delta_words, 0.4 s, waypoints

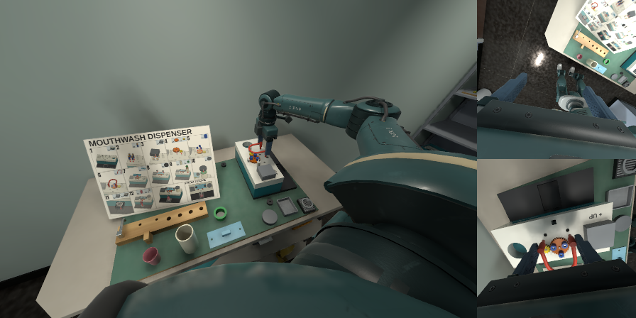R 111 431 559, 0 100 0, 29 0 -96, 70. L -436 0 54, 0 100 0, 82 0 57, 110. Base. Head -35 42. Camera 621, 0 67 74, 100 0 0

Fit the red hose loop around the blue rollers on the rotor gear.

R left 1 down 25 away 1 tipaway 0 close 9 L right 0 B500500500 E500500
